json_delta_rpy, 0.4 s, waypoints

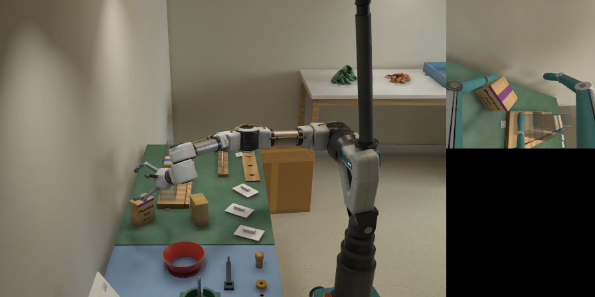R 879 -145 172, 54 -66 -51, -51 -75 43, 114, tips 0 -63 199, 55 31 199, -54 31 200. Base. Camera 808 1618 1156, -13 -89 -43, -99 14 0

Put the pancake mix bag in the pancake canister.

{"arm": {"position": {"x": 15.9, "y": -21.6, "z": -47.6}, "thumb": {"thumb_x": 0.0, "thumb_y": -0.2, "thumb_z": 0.0}, "index": {"index_x": 0.1, "index_y": 0.7, "index_z": 0.0}, "middle": {"middle_x": -0.4, "middle_y": 0.1, "middle_z": 0.0}}}
